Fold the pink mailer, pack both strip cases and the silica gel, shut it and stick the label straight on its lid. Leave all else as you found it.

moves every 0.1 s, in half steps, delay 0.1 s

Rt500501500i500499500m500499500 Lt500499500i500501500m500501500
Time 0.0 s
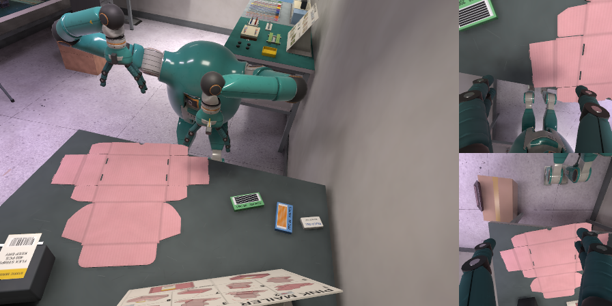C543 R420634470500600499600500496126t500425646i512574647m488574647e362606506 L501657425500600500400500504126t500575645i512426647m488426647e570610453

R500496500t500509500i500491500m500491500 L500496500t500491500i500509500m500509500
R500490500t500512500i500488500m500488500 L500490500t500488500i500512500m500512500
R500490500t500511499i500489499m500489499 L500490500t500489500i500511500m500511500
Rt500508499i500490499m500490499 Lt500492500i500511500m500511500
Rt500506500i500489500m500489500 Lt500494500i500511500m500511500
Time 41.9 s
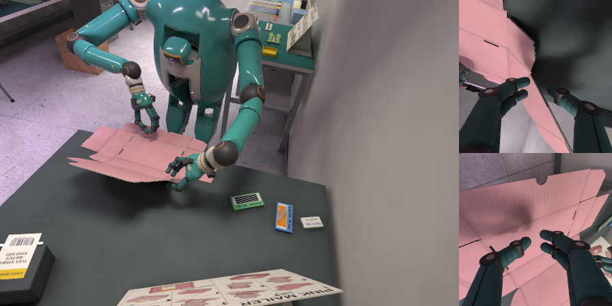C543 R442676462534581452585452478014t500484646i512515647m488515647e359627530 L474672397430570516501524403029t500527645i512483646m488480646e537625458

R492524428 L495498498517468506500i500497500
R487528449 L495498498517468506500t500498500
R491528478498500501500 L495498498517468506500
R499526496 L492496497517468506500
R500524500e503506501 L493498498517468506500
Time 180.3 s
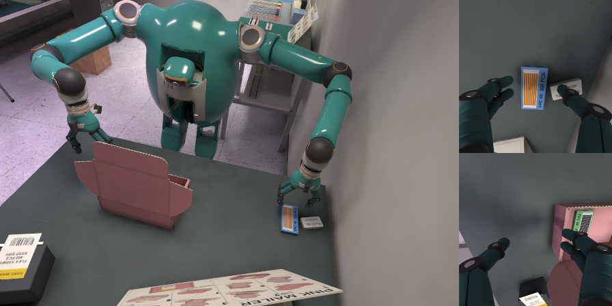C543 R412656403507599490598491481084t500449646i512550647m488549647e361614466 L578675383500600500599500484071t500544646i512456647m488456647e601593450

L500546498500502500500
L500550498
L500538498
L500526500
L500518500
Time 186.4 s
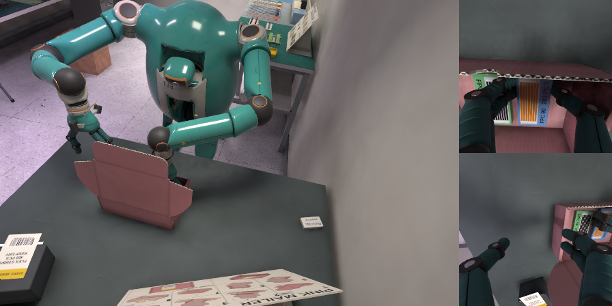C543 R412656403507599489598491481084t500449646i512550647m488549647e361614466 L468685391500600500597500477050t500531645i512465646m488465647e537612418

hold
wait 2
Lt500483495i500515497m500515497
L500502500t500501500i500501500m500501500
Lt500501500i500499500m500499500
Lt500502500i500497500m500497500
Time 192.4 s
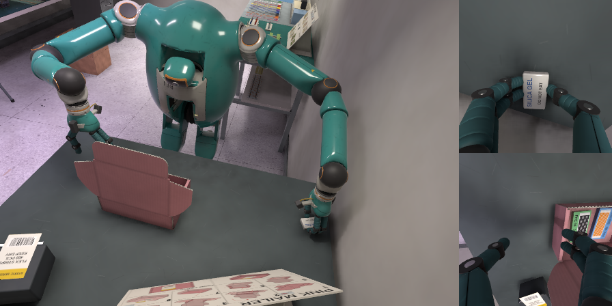C543 R412656403507599490598491481084t500449646i512550647m488549647e361614466 L592686373506600501484500599034t500525645i512474646m488474647e594604443

hold
hold
L500474500
L496446501
L480438502500508500500
L458452504500520500500
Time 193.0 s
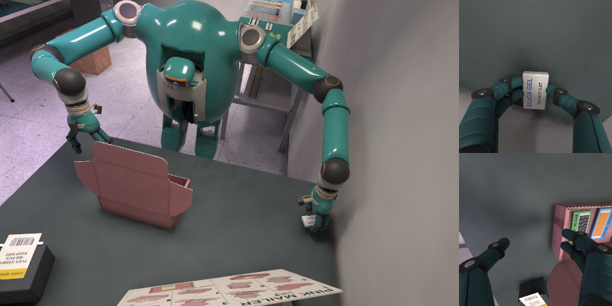C543 R412656403507599490598491481084t500449646i512550647m488549647e361614466 L592681373506600501484500599034t500525645i512474646m488474647e595601444

L428464506500534500500e502474500
L404474509500544500500
L392482511500550500500
L390482511500552500500
L392482511502550500500
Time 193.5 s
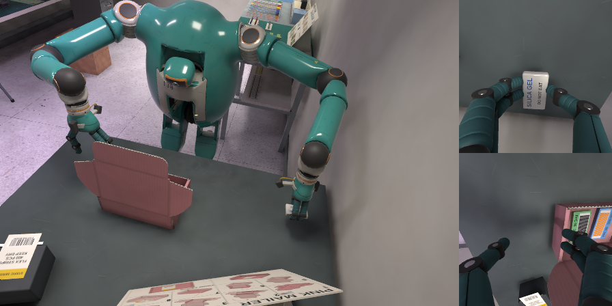C543 R412656403507599490598491481084t500449646i512550647m488549647e361614466 L572672375506600498516501599034t500525645i512474646m488474647e595596443

L392482509502550500500
L390484511500550500500e468500470
L390482511500550502500
L392480511500550502500
L392484511502550500500
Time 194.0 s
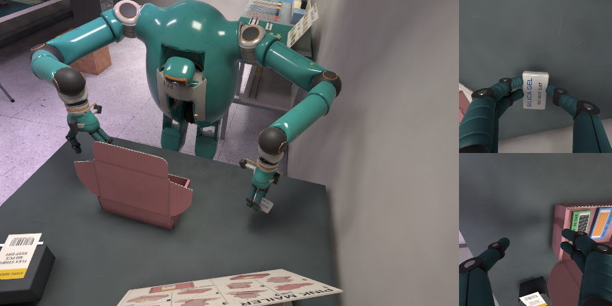C543 R412656403507599489598491481084t500449646i512550647m488549647e361614466 L543667378505600496559500581034t500525645i512474646m488474647e588596436

L392482509500550500500
L390482509500550500500
L392482511500550500500
L392484511500550500500e434498464
L392490513500552500500e430498465
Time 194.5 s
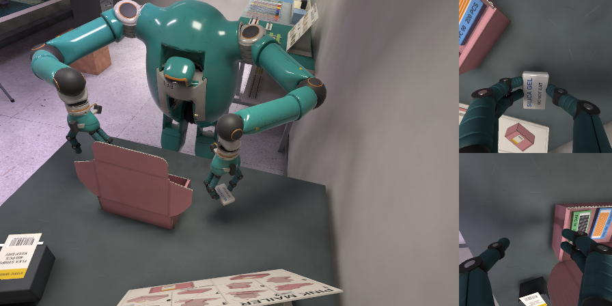C543 R412656403507599490598491481084t500449646i512550647m488549647e361614466 L513662380503600495589500545034t500525645i512474646m488474647e573598426

L391494517500554500500e427502470
L392502519500554502500e426508474
L392502519498554502500
L400516520500550500500
L407522514500540500500
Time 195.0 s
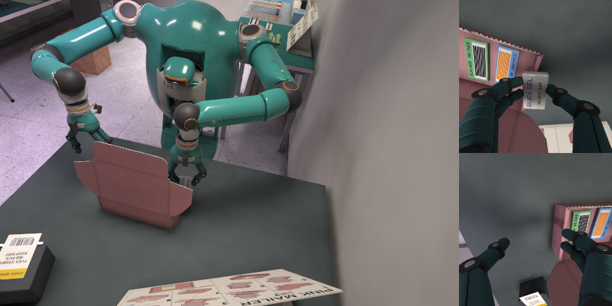C543 R412656403507599490598491481084t500449646i512550647m488549647e361614466 L484661385500600494600500496034t500525645i512474646m488474647e553599418

L428542506500524500500
L451560498
L475572495
L489568496
L498552498
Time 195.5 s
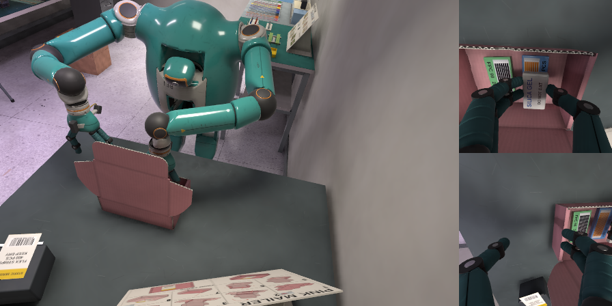C543 R412656403507599490598491481084t500449646i512550647m488549647e361614466 L467674386499600495597500477034t500525645i512474646m488474647e537607417

L500532500
L500516500
L500506500
L500502500
hold
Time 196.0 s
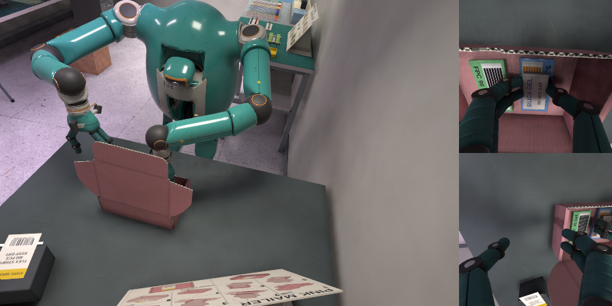C543 R412656403507599489598491481084t500449646i512550647m488549647e361614466 L467682386499600494597500477034t500525645i512474646m488474647e536611418

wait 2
Rt500510500i500492500m500492500 Lt500484495i500514496m500514496
Rt500513500i500488500m500488500 Lt500499500i500501500m500501500
Ri500488500m500489500 Lt500501500i500499500m500499500
Ri500488500m500488500 Lt500502500i500497500m500497500
Rt500507500i500488500m500488500 Lt500503500i500496500m500496500
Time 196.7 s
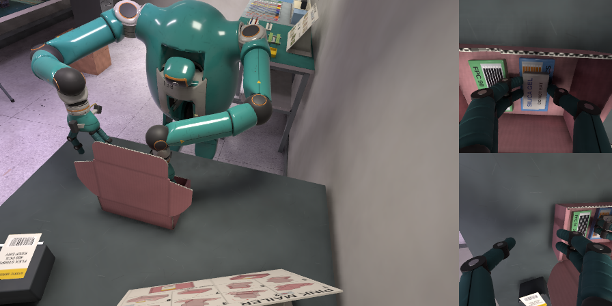C543 R412656403507599490598491481063t500460646i512540647m488540647e361614466 L467682386499600494597500477037t500527645i512473647m488473647e536611418

Rt500511500i500488500m500488500 Lt500504500i500495500m500495500
Rt500512500i500488500m500488500 Lt500504500i500497500
Rt500512500i500495500m500494500 Lt500503500m500498500
Rt500506500i500495500m500495500
Rt500503499i500497499m500497499 Lt500501500
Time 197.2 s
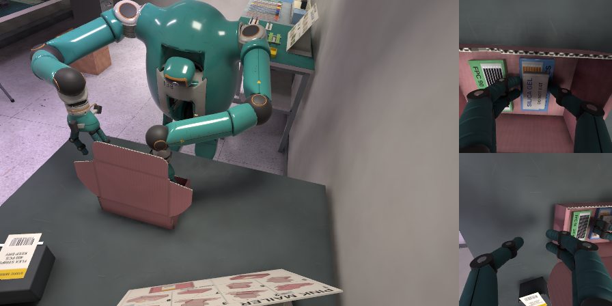C543 R412656403507599490598491481033t500474646i512524647m488524647e361614466 L467682386499600494597500477047t500532645i512468647m488468647e536611418

Rt500508497i500491498m500492498
Rt500502500i500499500m500499500
L500498500
L500496500
Rt500499500 L500482500
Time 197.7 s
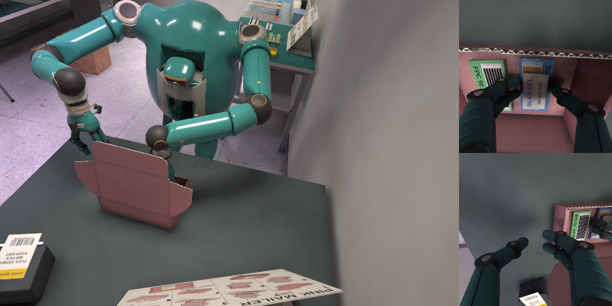C543 R412656403507599490598491481023t500479645i512520646m488520646e361614466 L467682386499600494597500477048t500533645i512468647m488468647e536611418

L500460500
L505436493e509460492
L513418481e513450491
L514430479e511458494
L508466488
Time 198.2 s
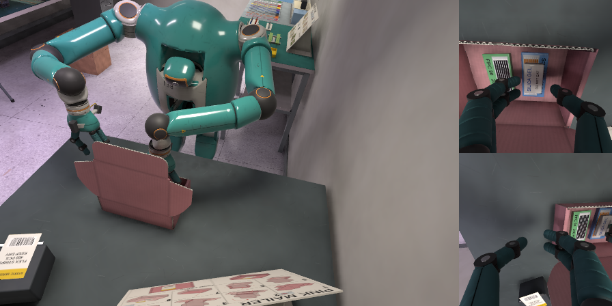C543 R412656403507599489598491481025t500478645i512521647m488521647e361614466 L468669384498600494597500477048t500533645i512468647m488468647e538604417

hold
hold
hold
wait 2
R502498500
hold
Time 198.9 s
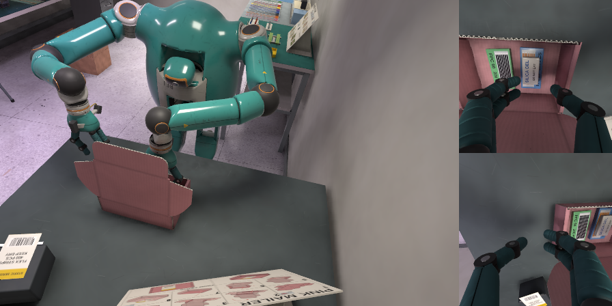C543 R412656403507599490598491481025t500478645i512521647m488521647e361614466 L469665383499600494597500477048t500533645i512468647m488468647e538601416

hold
R500500500
hold
R500496498500496500500i500499500m500499500 L504494499500504500500t500496500i500504500m500505500
R500482490496470503500m500499500 L524470497499530504500t500489500i500511500m500512500
R498466482493442504500m500500499 L546442495498558509500t500492499i500506499m500507499
R500458480491428504500m500501500 L558428495498572511500t500498500i500502500m500503500
